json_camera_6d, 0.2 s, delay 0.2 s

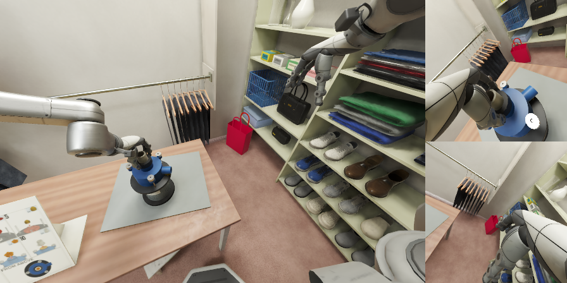R 261 -145 410, 0 74 68, -13 -67 73, 104, tips 9 -10 133, 25 112 135, 7 113 135, -11 113 131. L -279 74 568, 0 73 69, -10 68 -72, 51, tips 13 -18 134, 26 -86 136, 6 -85 136, -11 -46 60. Base. Camera 699, 0 -73 -68
{"right": {"position": [0.261, -0.145, 0.410], "rotation": [-0.991, 0.090, -0.099, -0.134, -0.672, 0.728], "gripper": 0.104, "thumb": [0.009, -0.010, 0.133], "index": [0.025, 0.112, 0.135], "middle": [0.007, 0.113, 0.135], "ring": [-0.011, 0.113, 0.131]}, "left": {"position": [-0.279, 0.074, 0.568], "rotation": [0.995, 0.074, -0.074, -0.105, 0.682, -0.724], "gripper": 0.051, "thumb": [0.013, -0.018, 0.134], "index": [0.026, -0.086, 0.136], "middle": [0.006, -0.085, 0.136], "ring": [-0.011, -0.046, 0.060]}, "base": [0.000, 0.000, 0.000]}

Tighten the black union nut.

{"right": {"position": [0.261, -0.145, 0.409], "rotation": [-0.991, 0.088, -0.101, -0.134, -0.672, 0.728], "gripper": 0.104, "thumb": [0.009, -0.010, 0.133], "index": [0.025, 0.112, 0.135], "middle": [0.007, 0.113, 0.135], "ring": [-0.011, 0.113, 0.131]}, "left": {"position": [-0.277, 0.075, 0.567], "rotation": [0.995, -0.069, 0.070, 0.098, 0.679, -0.727], "gripper": 0.053, "thumb": [0.013, -0.016, 0.134], "index": [0.026, -0.087, 0.136], "middle": [0.006, -0.086, 0.136], "ring": [-0.011, -0.046, 0.060]}, "base": [0.000, 0.000, 0.000]}
